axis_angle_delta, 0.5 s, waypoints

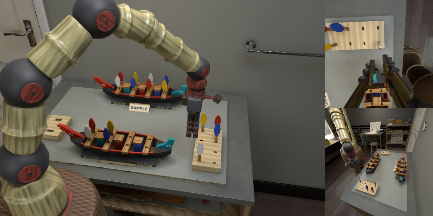R 446 -424 209, -1 1 -100, -100 2 1, 20. Base. Camera -440 -461 966, 79 14 -59, 16 -99 -1

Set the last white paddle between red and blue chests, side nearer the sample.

position: -0.1 -3.6 -2.6; rotation: -0.99 0.02 0.13 0.7
